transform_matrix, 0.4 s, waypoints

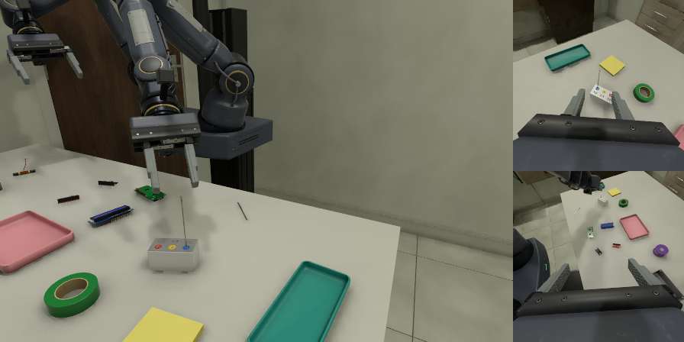R 437 -81 256, 8 73 -68, 99 -15 -5, 110. L 517 440 122, 44 64 -63, 82 -57 0, 50. Camera 811 799 322, -76 -52 -38, -57 83 0
right matrix: 0.136 0.988 0.077 0.437 0.666 -0.148 0.731 -0.081 0.734 -0.048 -0.678 0.256; gripper: 0.110
left matrix: 0.359 0.823 0.439 0.517 0.522 -0.567 0.637 0.440 0.774 0.001 -0.633 0.122; gripper: 0.050

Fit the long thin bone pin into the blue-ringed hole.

right matrix: 0.135 0.988 0.078 0.437 0.666 -0.149 0.731 -0.080 0.734 -0.047 -0.678 0.256
left matrix: 0.360 0.825 0.436 0.506 0.522 -0.565 0.638 0.425 0.773 -0.002 -0.634 0.159
